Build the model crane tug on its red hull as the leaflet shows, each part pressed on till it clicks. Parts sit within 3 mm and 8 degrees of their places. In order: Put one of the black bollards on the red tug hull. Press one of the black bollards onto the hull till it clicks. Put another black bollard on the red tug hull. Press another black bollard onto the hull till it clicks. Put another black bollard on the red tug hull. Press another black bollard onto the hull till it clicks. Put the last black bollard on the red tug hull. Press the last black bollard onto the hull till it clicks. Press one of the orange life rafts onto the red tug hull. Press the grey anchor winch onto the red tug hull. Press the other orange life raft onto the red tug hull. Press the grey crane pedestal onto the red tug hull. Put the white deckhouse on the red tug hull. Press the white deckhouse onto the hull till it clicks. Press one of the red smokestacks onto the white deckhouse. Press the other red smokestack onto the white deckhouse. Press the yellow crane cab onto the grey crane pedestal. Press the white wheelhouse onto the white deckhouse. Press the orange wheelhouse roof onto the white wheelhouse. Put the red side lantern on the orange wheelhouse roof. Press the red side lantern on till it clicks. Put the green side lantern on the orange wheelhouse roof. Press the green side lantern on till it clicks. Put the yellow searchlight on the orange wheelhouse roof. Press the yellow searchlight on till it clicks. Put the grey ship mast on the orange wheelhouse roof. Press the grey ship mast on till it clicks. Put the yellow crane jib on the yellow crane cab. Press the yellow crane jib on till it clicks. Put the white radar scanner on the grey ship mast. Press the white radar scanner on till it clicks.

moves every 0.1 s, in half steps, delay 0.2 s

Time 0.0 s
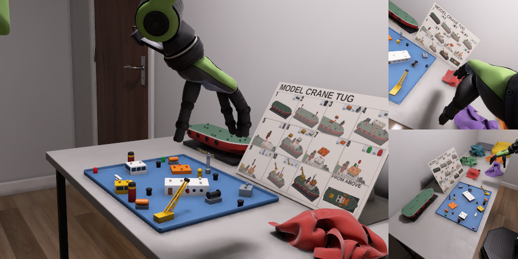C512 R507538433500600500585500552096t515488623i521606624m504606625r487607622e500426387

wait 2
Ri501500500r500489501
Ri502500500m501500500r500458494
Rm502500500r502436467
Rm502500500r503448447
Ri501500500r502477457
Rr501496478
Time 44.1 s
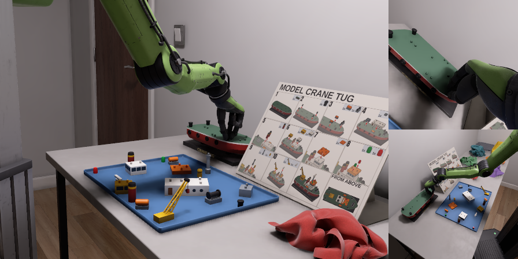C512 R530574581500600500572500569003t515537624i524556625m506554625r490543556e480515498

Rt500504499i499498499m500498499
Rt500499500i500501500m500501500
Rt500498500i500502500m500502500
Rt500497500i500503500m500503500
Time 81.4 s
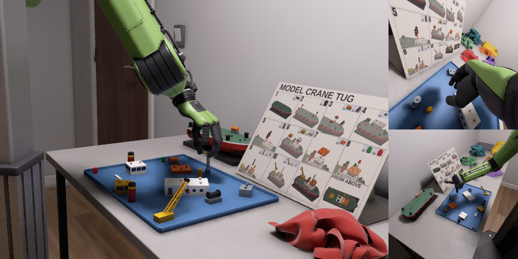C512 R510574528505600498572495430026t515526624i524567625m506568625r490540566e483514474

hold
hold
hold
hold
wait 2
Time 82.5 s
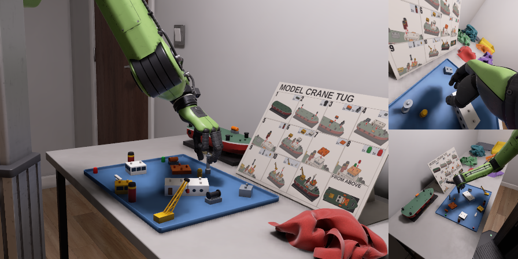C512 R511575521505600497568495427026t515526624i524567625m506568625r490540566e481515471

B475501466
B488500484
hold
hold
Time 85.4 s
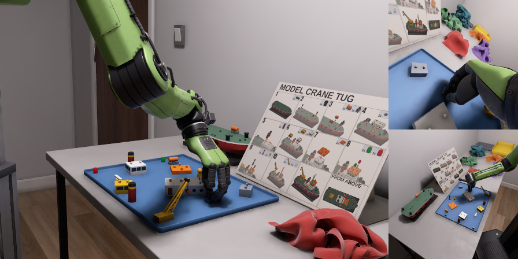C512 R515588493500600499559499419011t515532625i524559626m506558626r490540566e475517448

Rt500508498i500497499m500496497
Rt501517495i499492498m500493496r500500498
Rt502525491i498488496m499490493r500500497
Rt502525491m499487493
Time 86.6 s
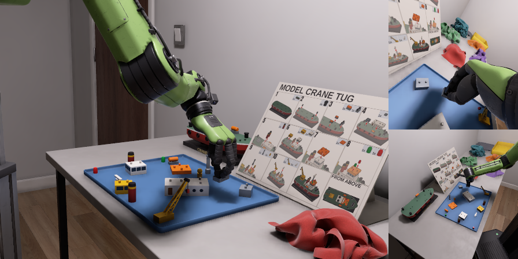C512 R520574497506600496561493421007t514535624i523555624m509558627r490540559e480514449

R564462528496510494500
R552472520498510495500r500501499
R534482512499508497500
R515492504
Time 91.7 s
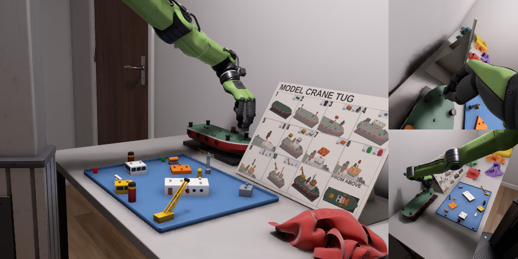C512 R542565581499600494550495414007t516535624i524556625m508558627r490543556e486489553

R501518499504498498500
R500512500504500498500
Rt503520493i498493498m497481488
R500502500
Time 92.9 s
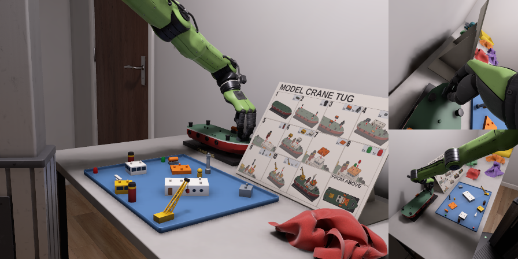C512 R543572580500600501551500414007t515534624i523555625m506557626r490543556e485488555

R493534493
hold
R497532497
R497530500
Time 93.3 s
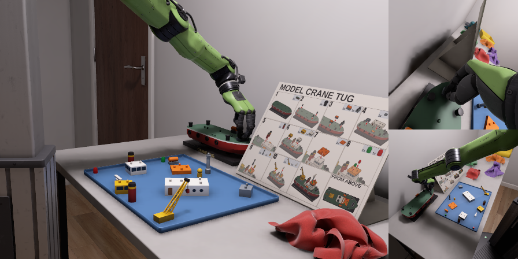C512 R542572579502600502551501414007t518534624i522555624m509558625r490543556e484489554

R500516503
R503504506496500504500
R504502504
hold
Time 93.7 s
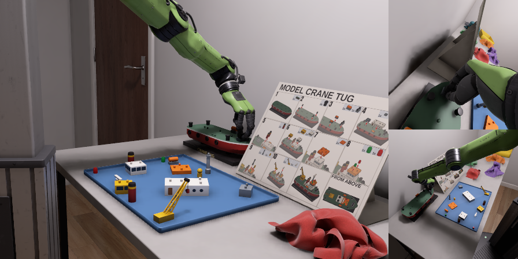C512 R542572580501600501551500414007t518534624i522555625m510558626r490543556e484489554

hold
R500500500500500500500
hold
hold
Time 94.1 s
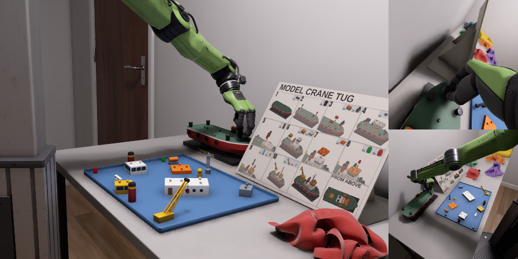C512 R542572580500600499551500414007t517534624i522555625m510558626r490543556e485488555

hold
Rt502527489i499490495m495485492
Rt500512496i500496498m498494497
Rt500499500i500501500m501500500
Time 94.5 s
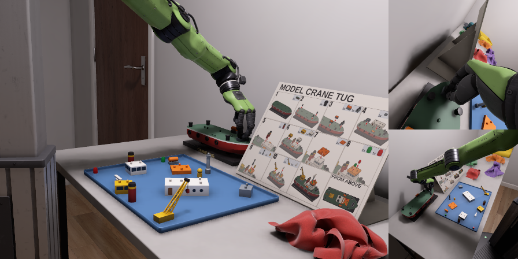C512 R542572580500600499551499414007t517534624i522555625m510558626r490543556e484489554

Rt501498500i500502500m502502500
Rt500497500i499503500m502504500
Rt500497500i500504500m501505500
Rt499493500i500508501m499509500r500499504
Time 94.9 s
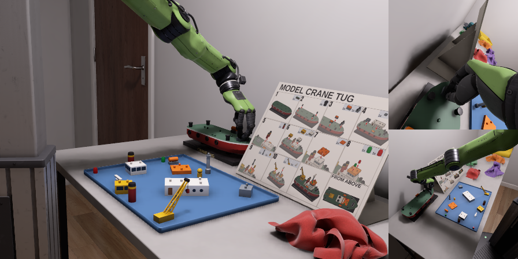C512 R542572580500600499551499414010t517532625i523557625m510558626r490543556e484489554

R500500500t498493500i501507501m499506500r500499505
Rt498494500m498503500r500499505
Rt498500500i501502500m497500499r500499505
Rt499503500r500499505
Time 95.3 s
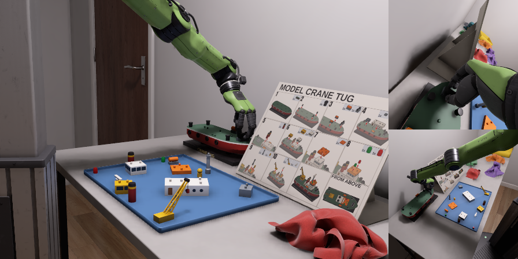C512 R542572580499600499551499414024t517526624i523564625m510567626r490542559e485488555

R500482503497502500500i500501500r500499504
R500460506493504502500
R482450519492510500500
R457452536496514496500r500500501
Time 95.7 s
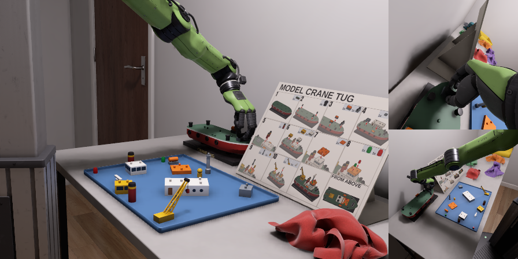C512 R542570580499600498550498413024t515527624i524566625m507567625r490541565e485488554

R433466550500508492500
R421482549503500491500
R410498542505494491500
R407508530510492493500
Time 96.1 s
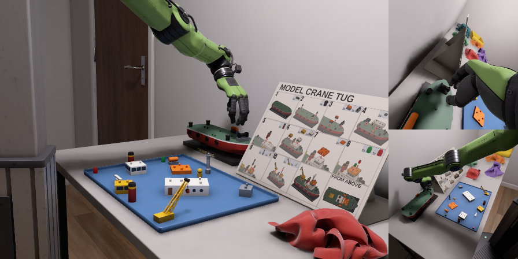C512 R535561587502600495544495410024t515527624i523566625m507567625r490541566e483491553

R404516522513490493500
R404520514515488495500
R401526502517486497500
R402530490520486500500
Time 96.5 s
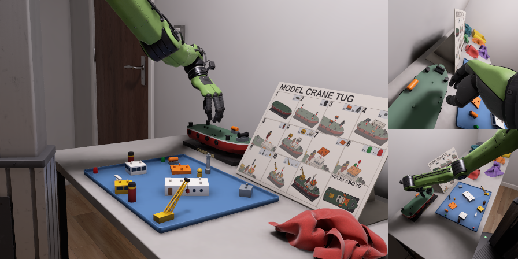C512 R516562594508600502549498413024t515527624i523566625m507567625r490541566e477503546

R407536475517490502500
R417538465513496504500
R438538469500506506500
R459536483492516506500
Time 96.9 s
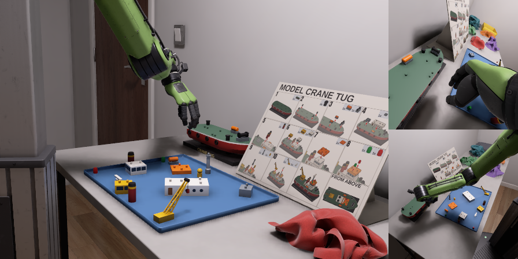C512 R496568592509598515556508418024t515527624i523566625m507567625r490541566e471514532

R479526496490514504500
hold
R499502501499502501500
R499498499
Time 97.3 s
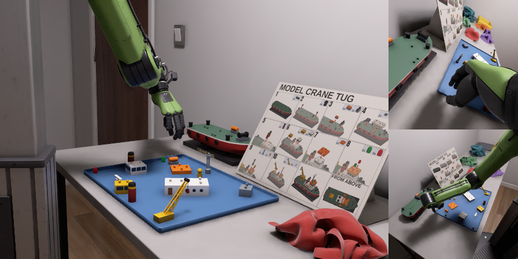C512 R487575587507599513550508414024t515527624i523566625m507567625r490541566e465517530

hold
hold
B492500501
B478500503
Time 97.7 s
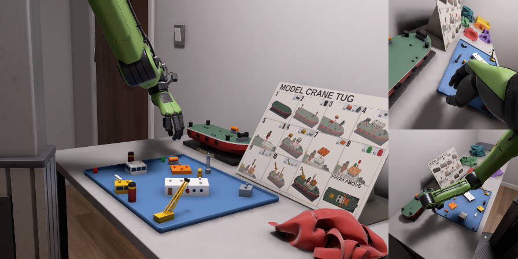C512 R487575587506599512549507413024t515527624i523566625m507567625r490541566e465517531

R501498496500500500500 B463500504
B456500503
B458500503
B471500502
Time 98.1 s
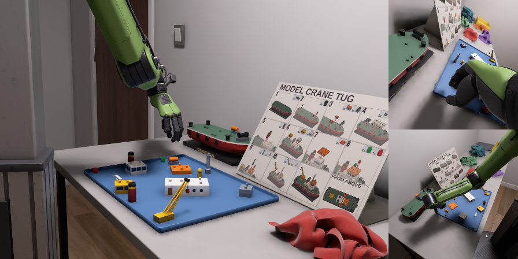C512 R486576581506599511551507414024t515527624i523566625m507567625r490541566e465517524

hold
hold
hold
hold
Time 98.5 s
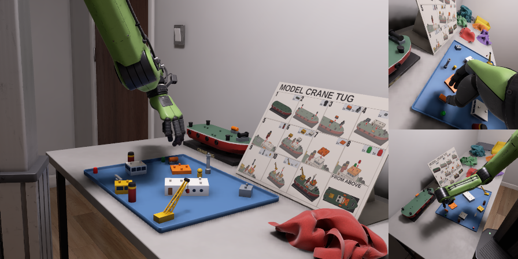C512 R488575567506599513551508414024t515527624i523566625m507567625r490541566e466517512

hold
hold
hold
R499502504
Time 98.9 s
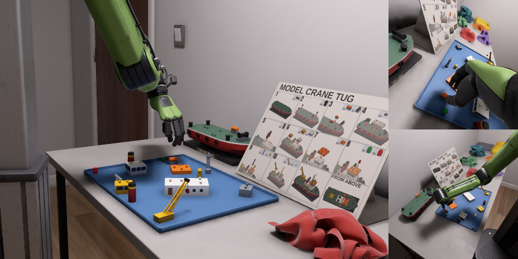C512 R487575569506599512551507414024t515527624i523566625m507567625r490541566e466517513

hold
hold
R500516497494504503500
R501532499486508506500
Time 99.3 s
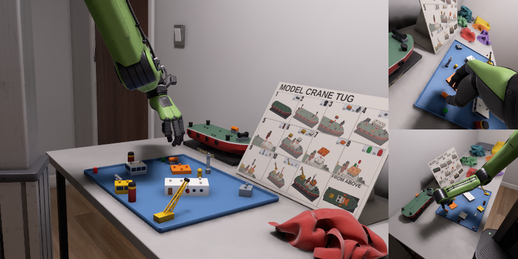C512 R487575569506599512551507414024t515527624i523566625m507567625r490541566e466517513

R501540501483510506500
R503540500484510507500
R501540499490508504500
R500536497496504504500
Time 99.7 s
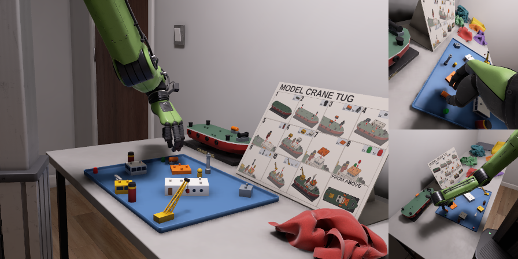C512 R487582568503600503546501411024t515527624i523566625m507567625r490541566e463514521

R499530499
R500522500501500501500
hold
R500502500
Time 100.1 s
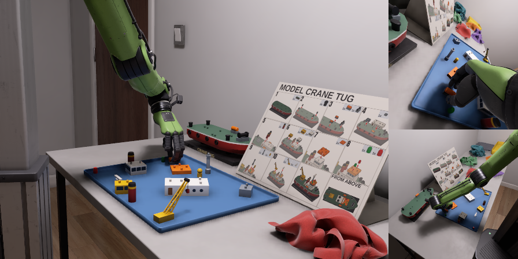C512 R487588568500600499544499410024t515527624i523566625m507567625r490541566e461513525

hold
hold
R500500500t500504500i500496500m500496500
Rt500505500i500495500
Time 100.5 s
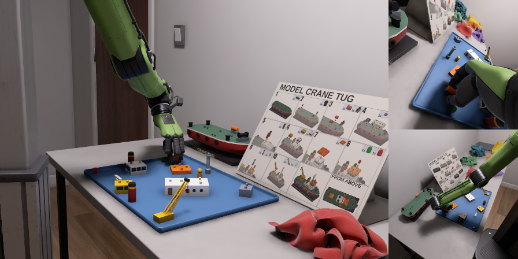C512 R487590568500600500543500410024t515527624i523566625m507567625r490541566e461512526

Rt500505500i500495500m500496500
Rt500505500i500494500m500495500
Rt500505500i500494500
Rt500505500i500494500m500495500
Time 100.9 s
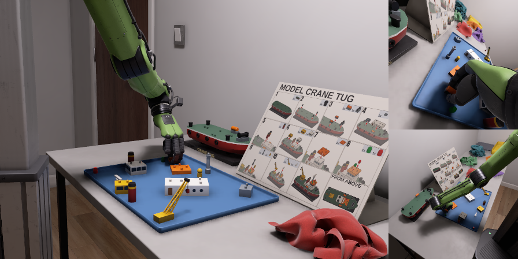C512 R487590568500600500543500410015t515532624i523561626m507563625r490541566e461512526

Rt500501499i500498499m499500500
Rt501511496i499494497m499496498r500500499
Rt503522491i498490495m499491495r500500497
Rt504529488i497486495m499487494
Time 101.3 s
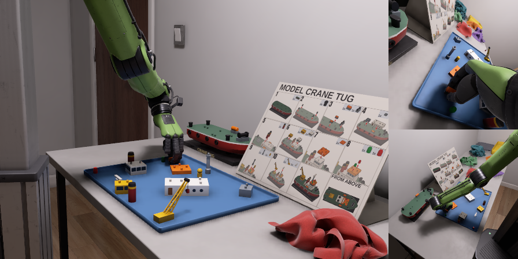C512 R487590568500600500543500410011t515533625i524558626m506560625r490541566e461512526

R500496500i497486495r500500497
R500476503500496500500r500500497
R503454506499490501500i497485494
R514448514501480504500r500500497
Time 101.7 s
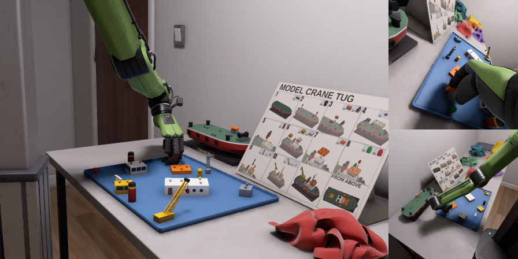C512 R487590568500600500544500410007t515536624i523558626m506559625r490541563e461512526

R524458521504470507500
R528468525506464508500r500501497
R530476527507462507500
R530482527507462507500t503525489i498483493r500501497
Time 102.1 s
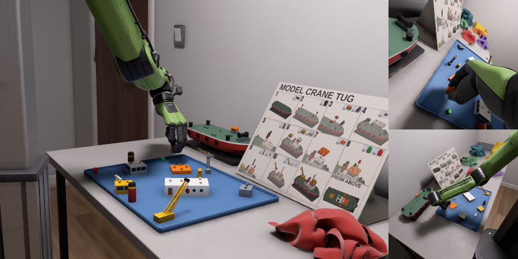C512 R490580571497600501555502417007t515536624i523558626m505558625r490541560e465513522

R527484527506462506500t504521491i498483493m501494497
R523486525507462504500t503516494i498486495m501497499r500501498
R520486525506462503500
R517488525506462503500t504516494m500496498
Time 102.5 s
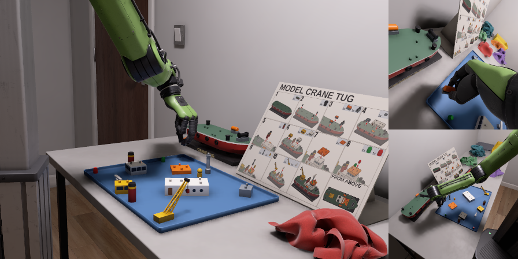C512 R496576577491600504576509435003t513539623i525558626m505555623r490542557e470512519

R516488524504462501500r500501500
R513490524504462501500
R510490524504462501500
R507490524504462499500t505516494i496486494
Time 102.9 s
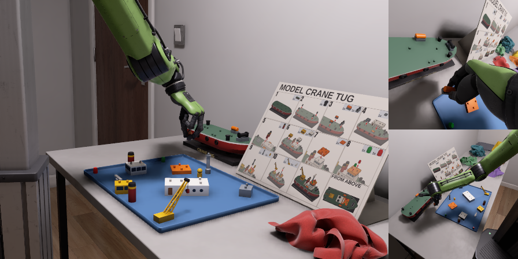C512 R500573582488599504592513462003t513538623i525558626m506556624r490543556e474512516

R507488524504462499500
R504490524503462497500
R503492523503462497500
R499492521501462496500
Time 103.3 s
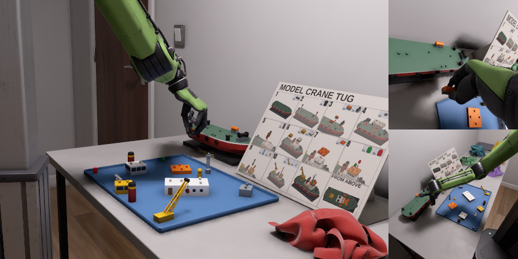C512 R501571587487599503598513486003t513538623i525558626m506556624r490543556e476511515

R499492521501462496500t506516494
R496492521503462494500
R494492520503462494500
R492492520501462493500
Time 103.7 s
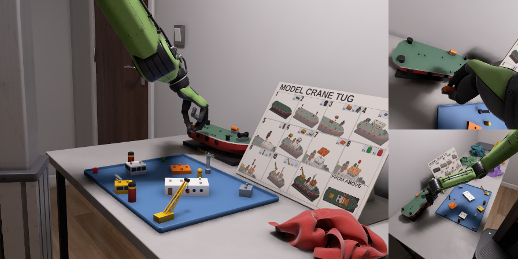C512 R502569592489599501598510517003t514538623i525558626m506556624r490543556e477511512

R490492518501462493500
R489494517501462493500
R489496517501462490500t506516494i496485494m500496499
R490494518501464490500
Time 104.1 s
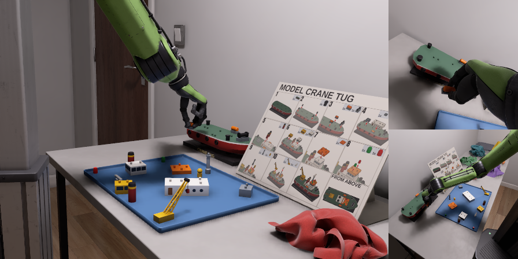C512 R500568595494600500591506540003t514538623i525558626m506556624r490543556e478512511

R492494517501466490500
R496496510501478493500
R499500504
hold
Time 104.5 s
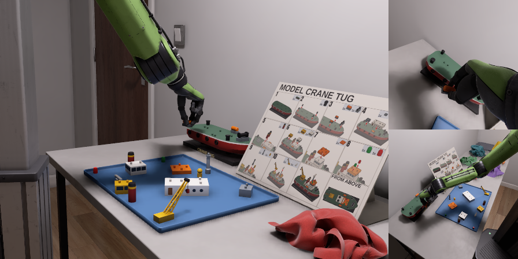C512 R499567599501600500578500563004t515538623i524558626m506555624r490543556e478512509

hold
B501500499
B507500489
B519500471
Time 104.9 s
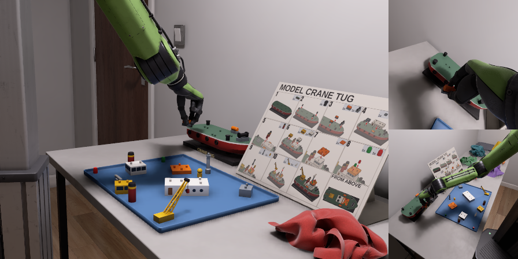C512 R499567600502600500575498566004t515538624i524558626m506555624r490543556e478512509

R501502501i497483493m500498499 B529499454
R502504504 B534498447
B530499453
B521499470
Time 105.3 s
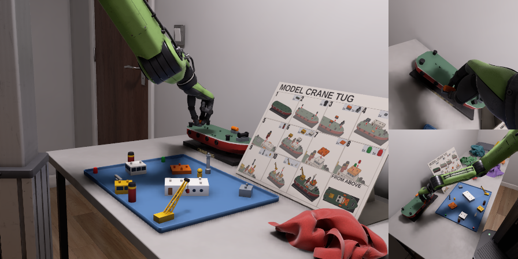C512 R510566598502600500581498558004t515538624i524558626m506555624r490543556e481512509

hold
R496494495
hold
hold
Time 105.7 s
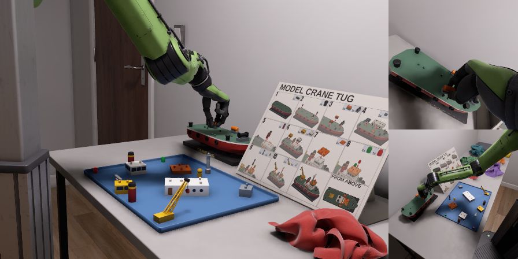C512 R519567596502600500585498552004t515538623i525558626m506555624r490543556e484512510

hold
hold
hold
hold
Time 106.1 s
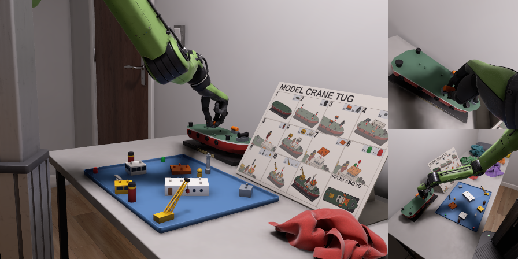C512 R519567597502600500585498552004t515538623i525558626m506555624r490543556e484512510

R501512496
R502524494
R501526496500500503500
R501520498
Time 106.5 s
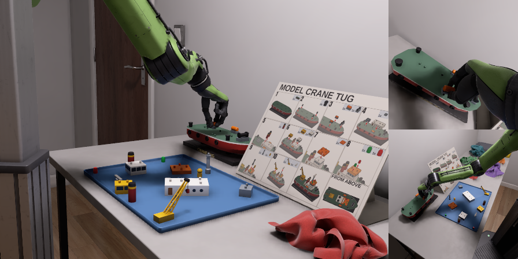C512 R519568596502600500585499553004t515538623i525558626m506555624r490543556e484512510

R500514500
R500510500
Rt506518493i495482492
Rt507520492i495481491m500496498
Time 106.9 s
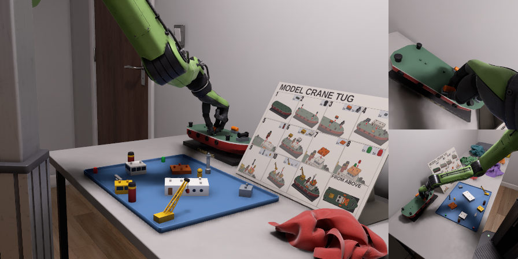C512 R519572596501600500585499553003t515538623i525558626m506555624r490543556e483513510

Rt507523491i496479491m500495498
Rt507524490m500495498
Ri496479490
R499506502i490479489
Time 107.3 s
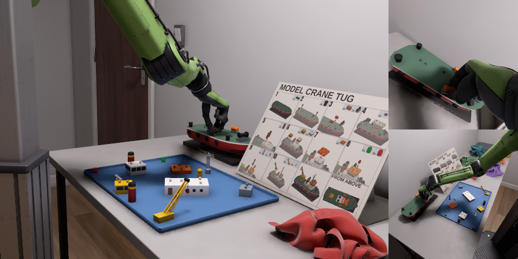C512 R519572596501600500585499553002t515538623i527557625m506554623r490543556e483513510

R499506502i492479490
R500506500i499479491m500501500
R498506499
R500506497
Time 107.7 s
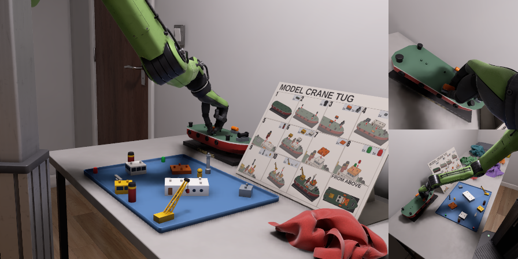C512 R519572596501600500585499553001t517539623i522560626m506551622r490543556e483513511

R501506496
R502506494t503521490i500476490m501503501
R505506493
R506506495t501520491i501477491
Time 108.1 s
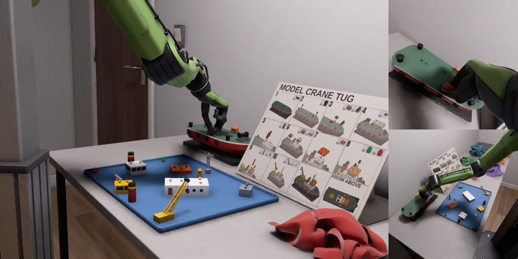C512 R519572596500600501585499553001t517540623i520562626m506551622r490543556e483513510

R507506497
R504506501
Rt503519492i493474488m500498500
R499504502i492475488m499495499
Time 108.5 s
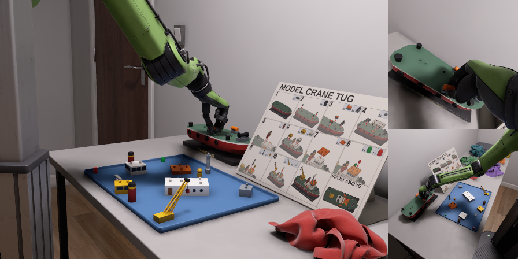C512 R520572596501600500585499553001t514541622i527559626m506555624r490543556e483513510

R497504500t507517493m499494498
R497504498t509518492i493478489
Rt510519492i495479490m500496498
R498506496
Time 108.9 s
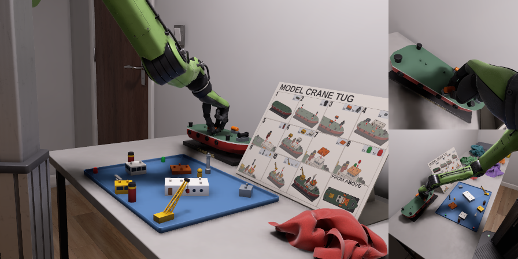C512 R520572596501600500585499553000t511541622i524558626m506554624r490543556e483513511

Rm501499499
Rt507521491i499478490m501501500
hold
R501506498t504521491m500503501
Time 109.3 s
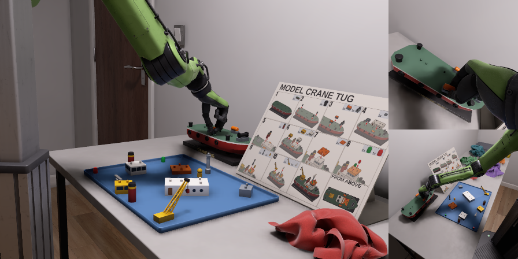C512 R519572596501600500585499553001t515540623i520561626m506551623r490543556e483513510

R502506501i497476489
R499506504
R496506502499500502500t507520492i497477490m500499500
R496506499i501478491m501501501
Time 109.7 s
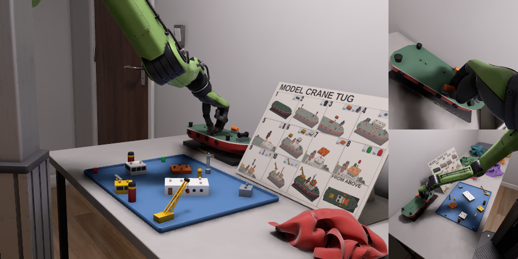C512 R519572596501600500585499553001t513540623i520561626m506553623r490543556e483513510

R496506495t504520491
R497506493i497475489
R500506493498500499500i500477491
R503506492
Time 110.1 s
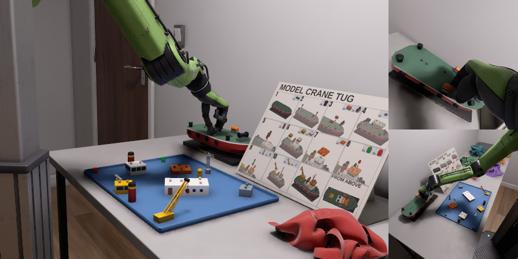C512 R519572596500600500585500553001t515540623i519562626m506552623r490543556e483513510

R505506493t503519492
R507506497
R507504500t501518492
R505504503i501475489
